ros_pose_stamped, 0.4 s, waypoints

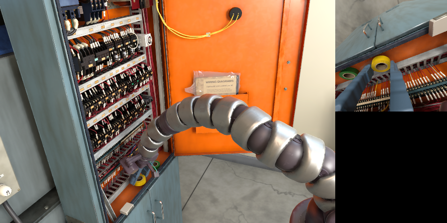R 798 -158 38, 47 -6 -88, 24 97 6, 60. Camera 157 630 833, 44 -79 -42, -89 -45 -7
pose: {position: {x: 0.7979, y: -0.1578, z: 0.0381}, orientation: {x: 0.127, y: 0.961, z: 0.000, w: 0.245}}
gripper: {position: 0.0602}

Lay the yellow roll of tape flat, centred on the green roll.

pose: {position: {x: 0.7986, y: -0.2171, z: 0.0688}, orientation: {x: 0.127, y: 0.962, z: 0.001, w: 0.243}}
gripper: {position: 0.0507}
